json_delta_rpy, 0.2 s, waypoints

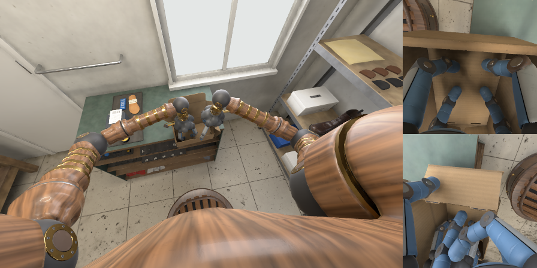R 564 -166 100, 17 12 -98, -77 63 -6, 161, tips 0 -83 179, -26 0 113, 0 98 178, -14 -7 181. L 587 -21 23, 1 -1 -100, 61 79 0, 62, tips 0 43 180, 38 0 179, -1 -38 180, -42 0 181. Base. Camera 99 -16 840, 49 -11 -87, -22 -98 0

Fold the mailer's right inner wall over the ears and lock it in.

{"right": {"position": {"x": 0.2, "y": -0.2, "z": 0.2}, "thumb": {"thumb_x": 0.0, "thumb_y": -0.1, "thumb_z": -0.8}, "index": {"index_x": -0.1, "index_y": 0.0, "index_z": 0.7}, "middle": {"middle_x": 0.6, "middle_y": 0.1, "middle_z": 0.3}, "ring": {"ring_x": 2.0, "ring_y": 8.0, "ring_z": -2.0}}, "left": {"position": {"x": 0.7, "y": 0.0, "z": -2.5}, "rotation": {"roll": -0.1, "pitch": 1.1, "yaw": 0.2}, "grip": 0.34, "thumb": {"thumb_x": 0.0, "thumb_y": 3.5, "thumb_z": 1.4}, "index": {"index_x": 1.3, "index_y": -0.1, "index_z": 0.7}, "middle": {"middle_x": 0.0, "middle_y": -0.2, "middle_z": 0.4}, "ring": {"ring_x": -5.1, "ring_y": -2.2, "ring_z": 1.7}}, "base": {"forward": 0.1, "left": -0.1, "turn_left": 0.0}}
